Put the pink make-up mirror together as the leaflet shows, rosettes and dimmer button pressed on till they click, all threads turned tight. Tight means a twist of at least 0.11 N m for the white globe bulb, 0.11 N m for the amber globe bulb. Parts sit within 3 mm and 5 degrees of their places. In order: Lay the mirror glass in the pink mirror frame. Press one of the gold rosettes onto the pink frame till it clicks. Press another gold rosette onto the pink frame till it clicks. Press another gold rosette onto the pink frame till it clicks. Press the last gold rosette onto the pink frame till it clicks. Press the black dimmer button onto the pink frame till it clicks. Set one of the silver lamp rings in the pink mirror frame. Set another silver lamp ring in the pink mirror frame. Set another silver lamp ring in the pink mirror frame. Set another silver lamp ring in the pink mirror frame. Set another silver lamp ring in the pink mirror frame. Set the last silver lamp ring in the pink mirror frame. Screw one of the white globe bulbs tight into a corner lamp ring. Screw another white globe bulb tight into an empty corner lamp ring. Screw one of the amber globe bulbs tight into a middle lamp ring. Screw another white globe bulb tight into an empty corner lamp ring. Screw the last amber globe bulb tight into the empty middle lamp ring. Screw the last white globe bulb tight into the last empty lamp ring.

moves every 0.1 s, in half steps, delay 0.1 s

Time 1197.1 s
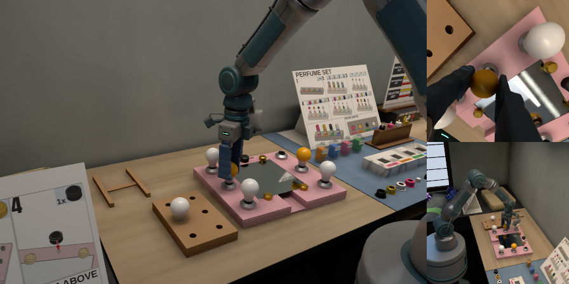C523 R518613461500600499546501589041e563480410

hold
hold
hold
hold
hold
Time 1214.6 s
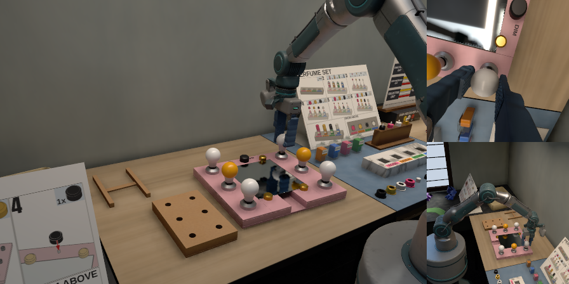C523 R562610512500600499493501600041e584493436

R525502499500628498500
R524502493500626498500
R522502488499626498500
R518502483499620498513
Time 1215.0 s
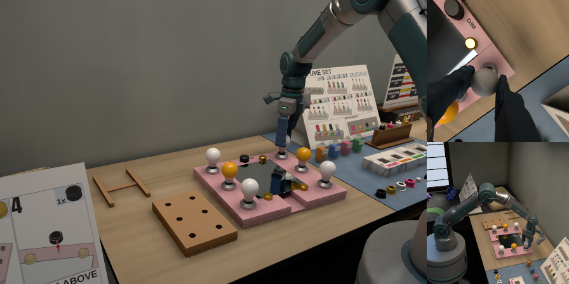C523 R566610511499600500565500576040e586491435

R511502488499578498500
R505500494500532497500
hold
R499494497500492500500
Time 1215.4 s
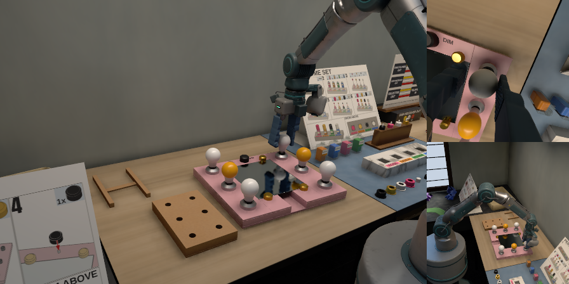C523 R567611510500600500587500549054e587491434

R496496507500450500500
R490498517502404501500
R482498517502378501500
R478498511500374500500
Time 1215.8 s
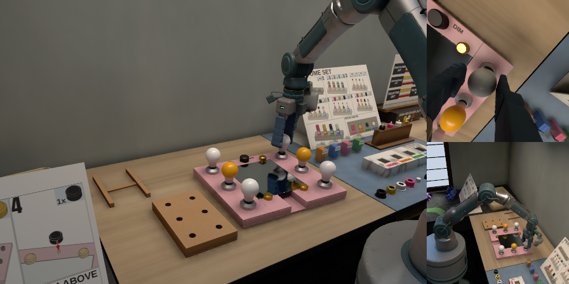C523 R566611513500600500549500587054e586492436

R474498503500374500500
R473498500502374501500
R473498491502374502500
R476496486502374500500
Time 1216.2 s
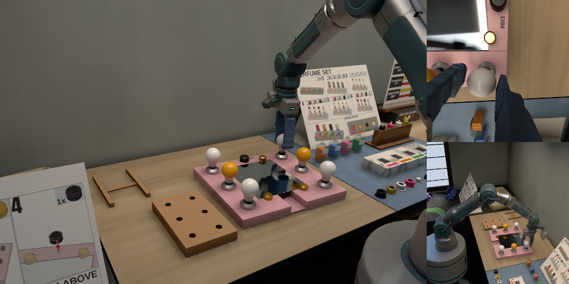C523 R560611513500600500462500593054e583494436

R478496480500374500500
R482498477500374500500
R489498475501374501500
R493498472501374502500
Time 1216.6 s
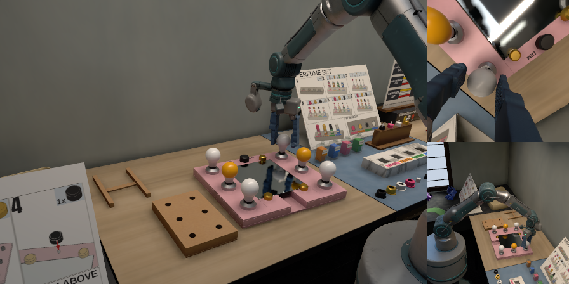C523 R556611509500600500401500517054e581492434

R500496471500374500500
R504498472500374500500
R512496474500374500500
R519498475500374500500
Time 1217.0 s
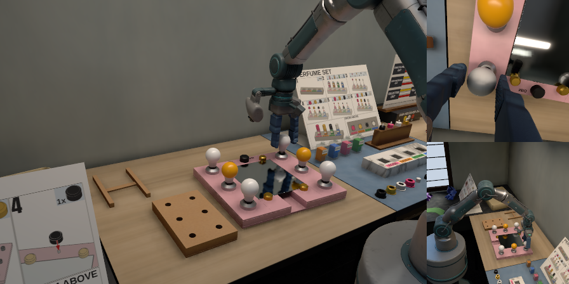C523 R558611503500600500425500434054e582489431

R523498482500374500500
R525498486500374500500
R527498492500374500500
R528498496500374500500
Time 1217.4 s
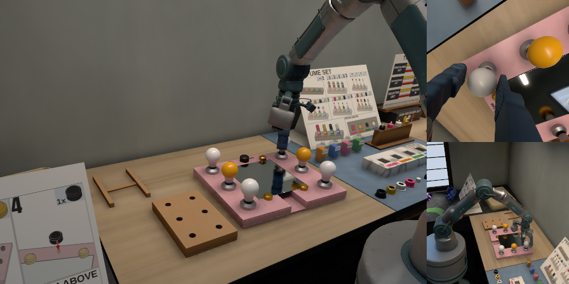C523 R562611501500600500494500400054e584486429

R528496504502374500500
R525496510502378498500
R514496512501404498500
R505498511500434500480
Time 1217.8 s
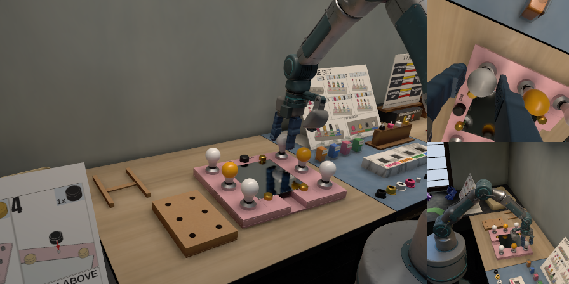C523 R567611503500600500573500431054e586486430

R500498506500466500500
hold
hold
hold
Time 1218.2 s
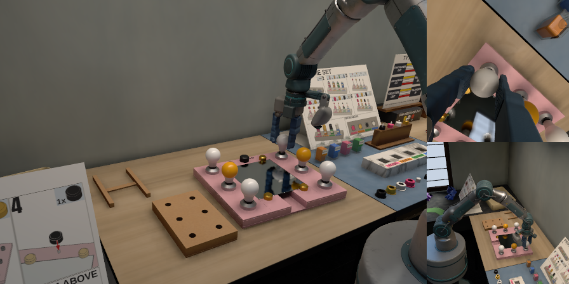C523 R567611504500600500579500439041e586487431

hold
R500498497500508500500
R494498492500550500490
R487498487500596500500
R480498486500622500500
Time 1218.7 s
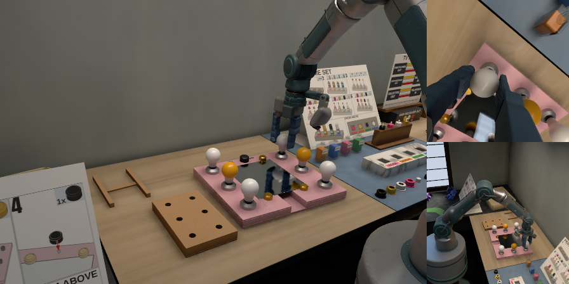C523 R565611503500600500554500416041e586487430

R478498490499626502500
R476498495499626502500
R476498501500626502500
R478498506500626502500
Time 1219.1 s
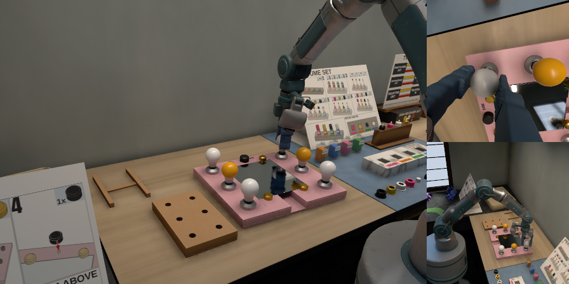C523 R561611502501600500479500402041e583487430

R480498511501626502500
R483498515499626503500
R487498518500626503500
R491498521502626501500
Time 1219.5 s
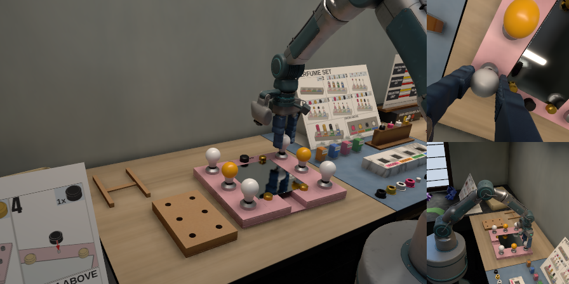C523 R558611506501600499406500465041e582490432

R496498522502626501500
R503498523502626500500
R508498521502626500500
R513498519502626499500
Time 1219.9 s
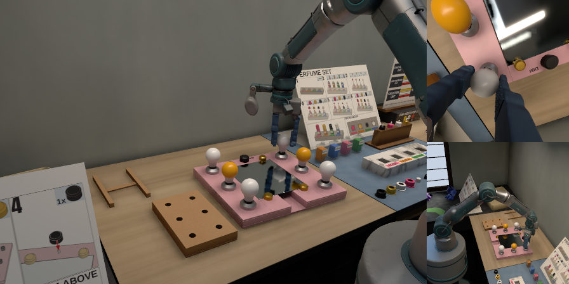C523 R558611510500600499409501542041e582493435

R516498516502626499500
R520498512501626499500
R522498507501626498500
R523498500501626498500
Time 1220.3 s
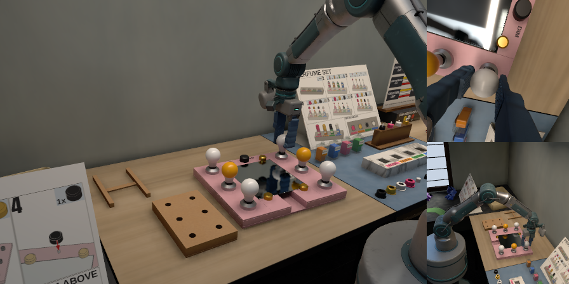C523 R561611512499600500476500597041e584493436

R525498495500626498500
R523498490498626498500
R519498487497618499500
R513498490499576498500
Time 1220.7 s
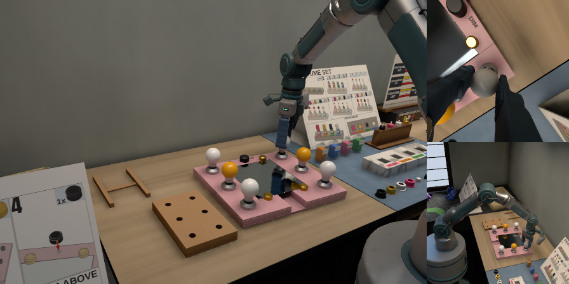C523 R566611511499600500560500580041e586491435

R506498495499530499500
hold
hold
R501498498500500500513
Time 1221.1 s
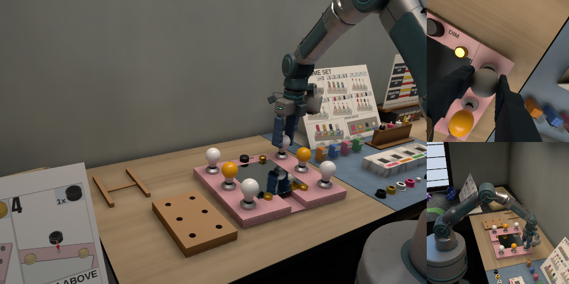C523 R567611511500600500577500564041e586491435

hold
hold
hold
R500496500500490500500
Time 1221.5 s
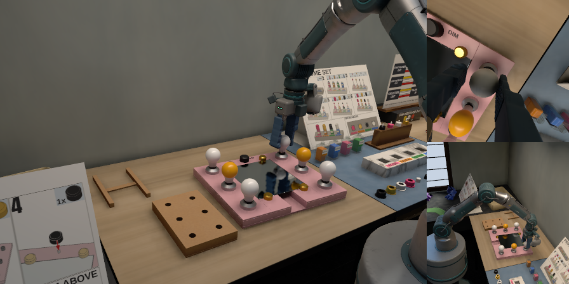C523 R567611511500600500577500563054e586491435

R494496508500450500500
R487498515502404501500
R480500513501378501500
R475498506502374499500
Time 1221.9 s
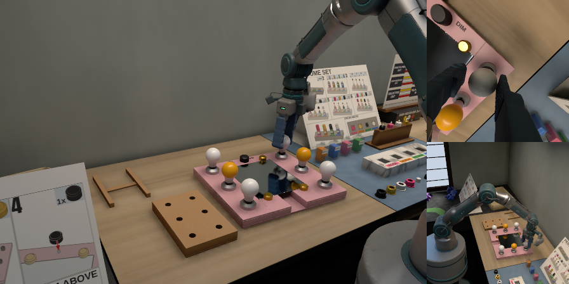C523 R565611513500600500542500591054e585493436

R472496499502374499500
R473496493502374500500
R475498487500374502500
R476498483500374500500
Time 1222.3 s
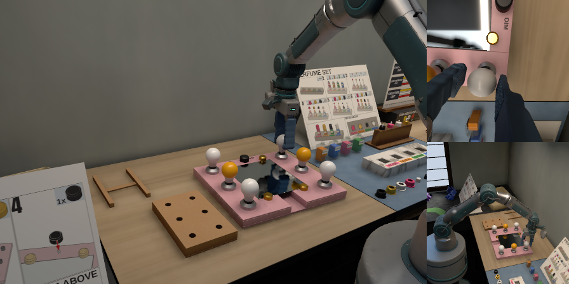C523 R560611513500600500456500590054e582494436

R482498479502374501500
R486496474501374501500
R494496471501374502500
R499496471500374500500
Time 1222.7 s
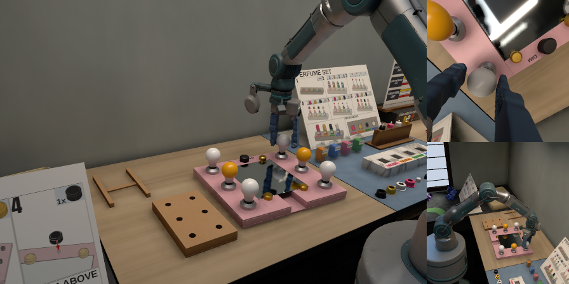C523 R556611509500600500402500521054e581491433

R505498471500374500500
R509496473500374500500
R517498476500374500500
R522498481500374500500
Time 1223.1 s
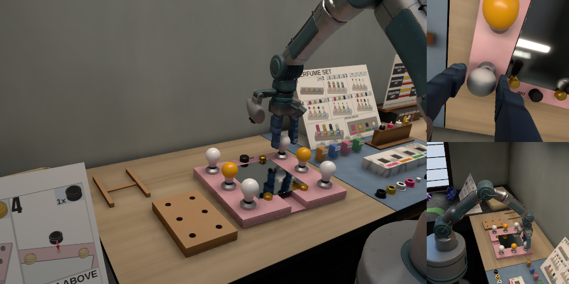C523 R557611503500600500422500437054e582488430

R526498486500374500500
R527498490500374500500
R528498495502374499500
R528498501502374498500
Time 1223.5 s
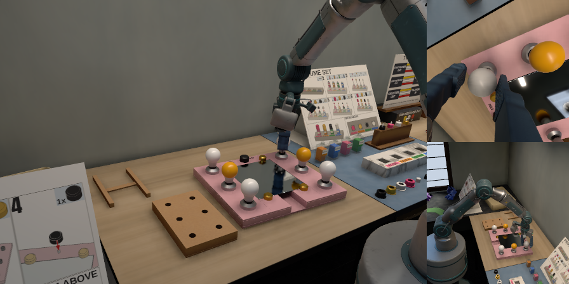C523 R562611501499600500500500400054e585486430

R525496509500374498500
R521496514501378498500
R512498515500404500500
R506498511500434500480
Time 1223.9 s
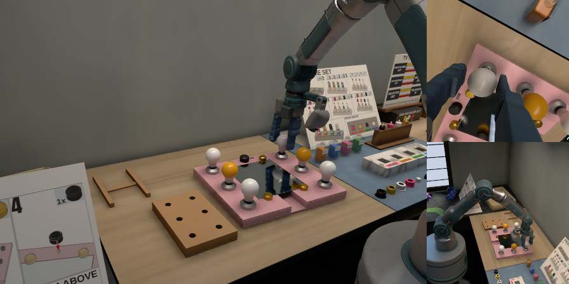C523 R567611504500600500581500441054e587487431

R499498506500466500500
hold
hold
R500496496500510500500
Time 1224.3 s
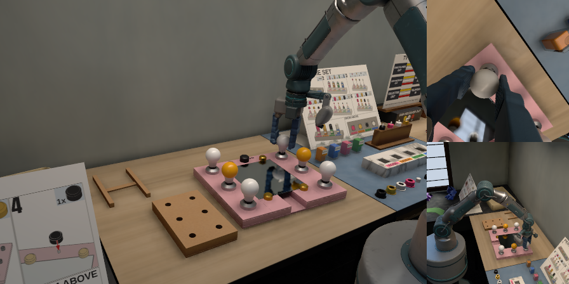C523 R567611505500600500589500454040e587488432

R494498489500552500500
R489498483500596500490
R483498483500620500500
R478498485499626501500
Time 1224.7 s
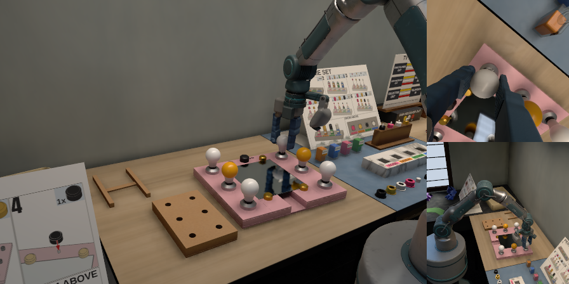C523 R566611503500600500560500420040e586487430

R476498490499626502500
R475498494497626501500
R476498502498626502500
R477498505498626502500
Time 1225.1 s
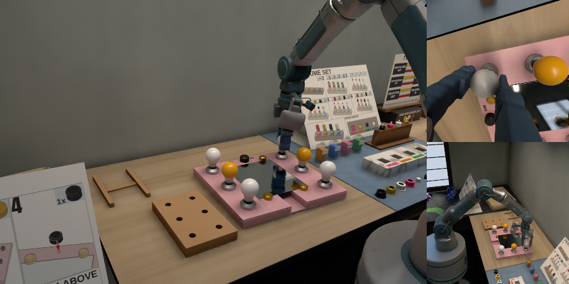C523 R561612502501600500464501407040e583488430

R479498512499626503500
R481498515499626503500
R486498520500626503500
R491498523501624503500
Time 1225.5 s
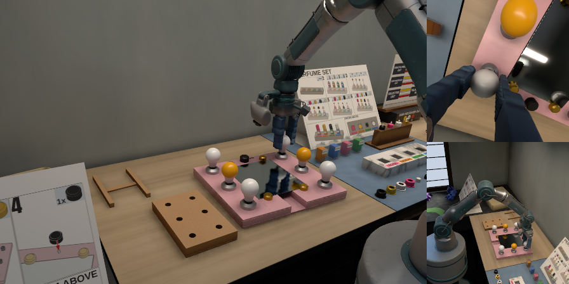C523 R558612505501600499409501460040e581490432

R497498524501626503500
R502498524502626502500
R507496521502626502500
R512496521503626501500
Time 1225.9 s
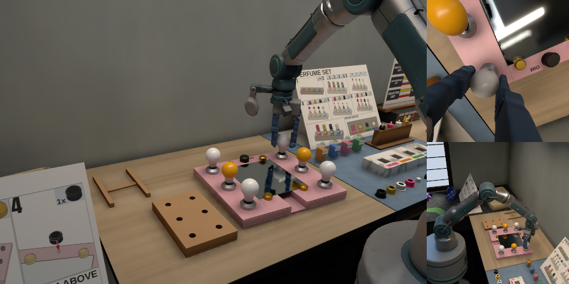C523 R558612510500600499411501546040e582493435

R518496517502626499500
R522496512501626499500
R524496507501626498500
R525496502501626498500
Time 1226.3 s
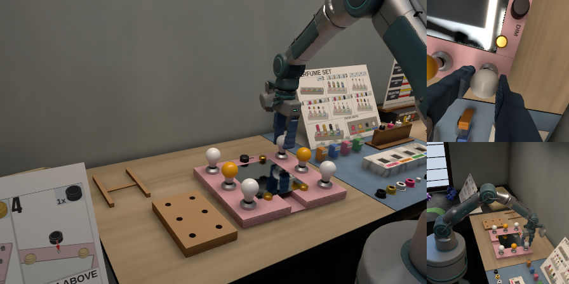C523 R562612512500600499491500600040e584494436

R524496496500626498500
R523496491500618498500
R514496493499576498500
R507496496499530498500
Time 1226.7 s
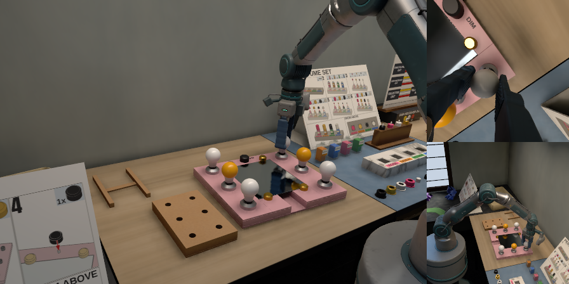C523 R566612511499600500560500580040e586492435

hold
hold
R503496500500500500514
hold
hold
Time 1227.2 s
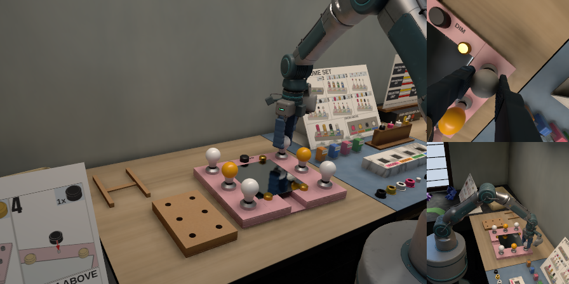C523 R566612511500600500565500576040e586492435

hold
R500498497
hold
R499498498500490500500
